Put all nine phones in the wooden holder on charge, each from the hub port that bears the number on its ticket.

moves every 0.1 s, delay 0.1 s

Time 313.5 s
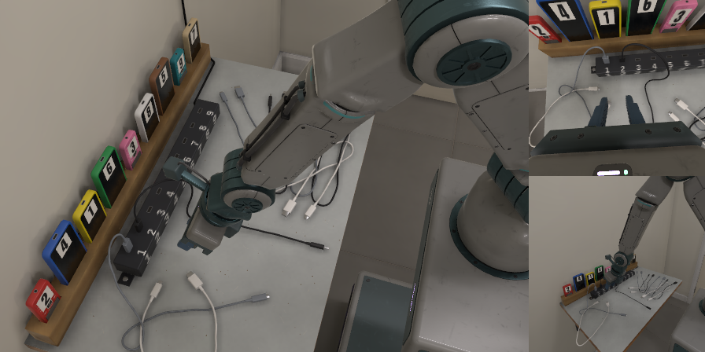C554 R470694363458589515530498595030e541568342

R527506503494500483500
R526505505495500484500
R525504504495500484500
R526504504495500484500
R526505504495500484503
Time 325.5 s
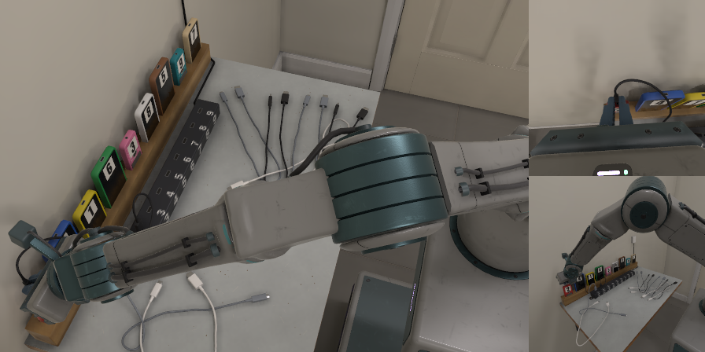C554 R413685336433571522530499595007e525594317

R501503500
R502503500
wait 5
R501502500
R501500500
R501499500
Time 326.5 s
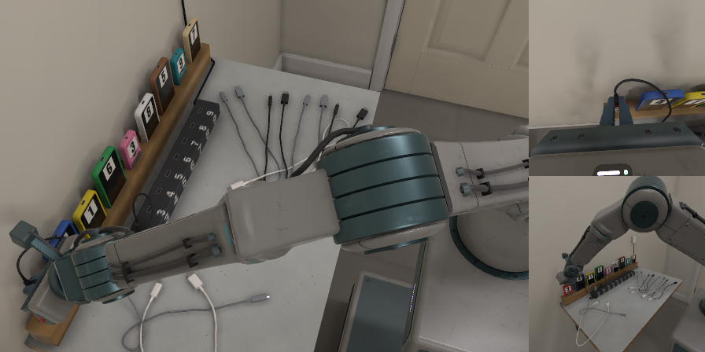C554 R413685336433571522530499595007e525594317

R500498500
hold
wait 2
R500501501
R500502502
R501503502
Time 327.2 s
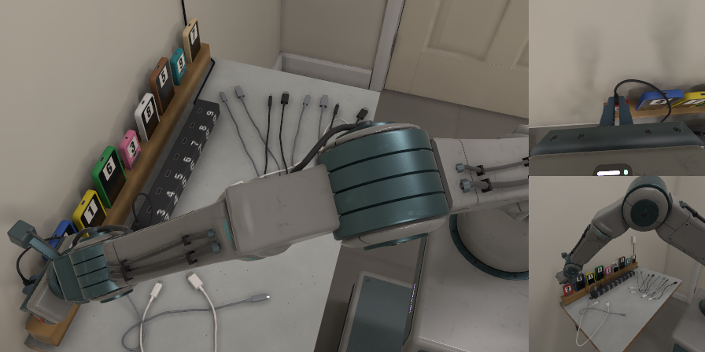C554 R414685336433571522530499595007e525594317

R501504500
R501505500
hold
hold
hold
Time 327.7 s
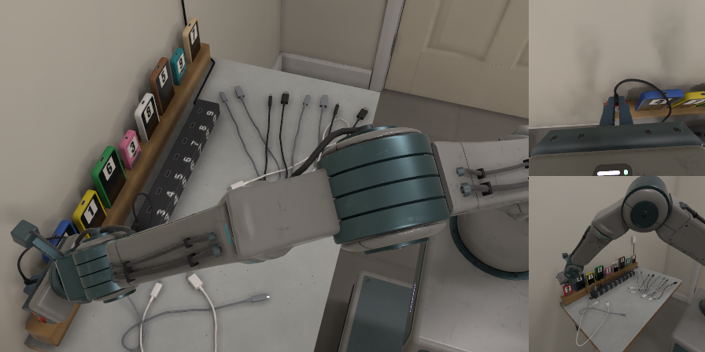C554 R414685336432570522530499595007e525594317

hold
R501504500
R500504500
R499505500
R499505501
R501504502
hold
R502505501
